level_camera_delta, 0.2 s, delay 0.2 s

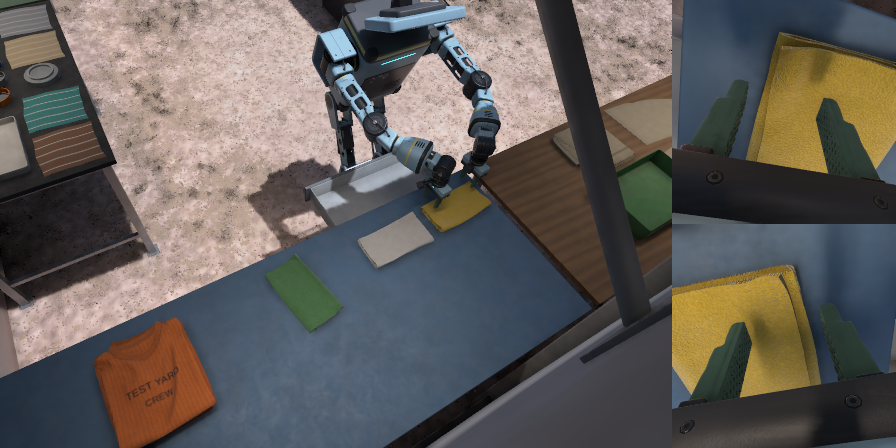R 484 1459 1115, 0 100 1, -55 -1 83, 54. L 657 1457 1231, 0 100 0, 56 0 -83, 54. Base. Camera 2323, 5 83 56, 100 -6 0

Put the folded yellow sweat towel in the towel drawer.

R500508499498500499500 L501507500498501499500 B500500500
